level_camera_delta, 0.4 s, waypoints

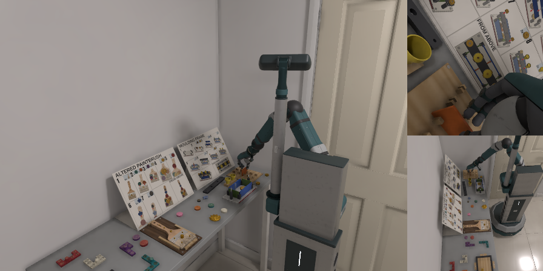R 244 812 1669, 19 95 23, -79 0 61, 18, tips 15 30 125, 24 63 126, 6 63 125. Base. Camera 870, -1 33 94, 100 3 0

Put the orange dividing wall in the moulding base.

R500511500500501500486t500507500i500492499m500494500 B500500500
